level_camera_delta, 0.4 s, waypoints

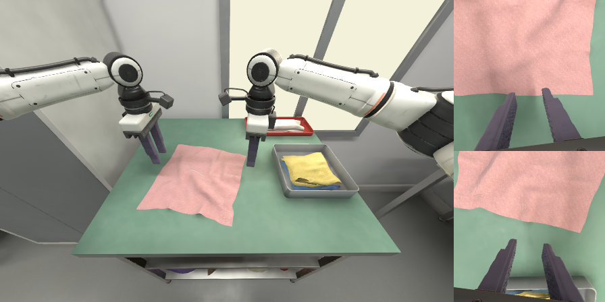R 78 344 342, 0 100 0, 17 0 98, 41. L -226 353 361, 0 100 0, -4 0 -100, 41. Base. Head 0 43. Camera 457, 0 68 73, 100 0 0

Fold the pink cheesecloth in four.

R492503500500494500500 L492500506501509500500 B500500500
